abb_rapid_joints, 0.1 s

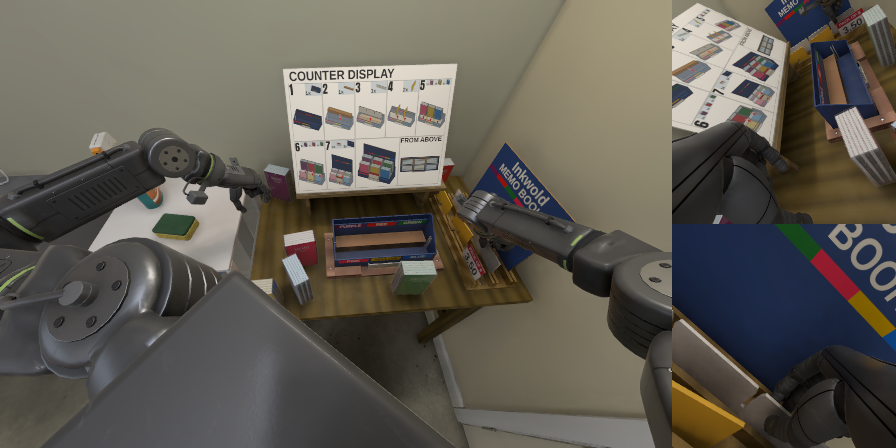R joints 85 2 -124 56 63 -75 118, 639 -92 42, 5 -7 -100, 65 -76 9, 5, tips 13 30 104, 20 49 105, 5 45 106, -8 34 56, -18 33 50. L joints 103 125 -105 133 90 -56 -15, 302 420 179, 0 0 -100, -94 35 0, 28, tips 12 -11 105, 13 -67 105, 5 -36 62, -9 -34 55, -18 -32 50. Torso joints 764. Base. Head 36 53. Camera 113 46 595, 49 35 -80, 59 -81 0
T_ROB_R: MoveAbsJ [85.2,2.1,-123.7,56.4,63.2,-74.6,118.4], vmax, fine, tool0;
T_ROB_R: g_MoveTo 4.9;
T_ROB_R: Set_thumb [13.0,29.7,104.4];
T_ROB_R: Set_index [19.8,49.3,105.2];
T_ROB_R: Set_middle [5.1,44.9,105.7];
T_ROB_R: Set_ring [-8.4,33.6,55.8];
T_ROB_R: Set_little [-17.8,33.0,50.2];
T_ROB_L: MoveAbsJ [102.6,125.3,-104.8,132.7,90.3,-55.6,-14.5], vmax, fine, tool0;
T_ROB_L: g_MoveTo 27.8;
T_ROB_L: Set_thumb [12.0,-11.4,104.7];
T_ROB_L: Set_index [12.8,-67.4,105.5];
T_ROB_L: Set_middle [5.4,-36.3,62.2];
T_ROB_L: Set_ring [-8.6,-34.1,55.3];
T_ROB_L: Set_little [-18.0,-32.4,50.2];
Set_torso [764.4];
Set_base [0.0,0.0,0.0];
Set_head [35.9,52.9];

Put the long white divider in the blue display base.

T_ROB_R: g_MoveTo 0.0;
T_ROB_R: Set_thumb [13.0,33.7,104.4];
T_ROB_R: Set_index [19.8,44.3,105.2];
T_ROB_R: Set_middle [5.1,42.6,105.5];
T_ROB_R: Set_ring [-8.4,34.3,55.3];
T_ROB_R: Set_little [-17.3,33.0,49.8];
T_ROB_L: g_MoveTo 27.5;
T_ROB_L: Set_thumb [12.1,-11.4,104.8];
T_ROB_L: Set_index [12.8,-67.6,105.5];
T_ROB_L: Set_middle [5.4,-36.3,62.3];
T_ROB_L: Set_ring [-8.7,-33.6,54.5];
T_ROB_L: Set_little [-17.8,-32.4,50.3];
Set_base [0.1,0.0,0.0];
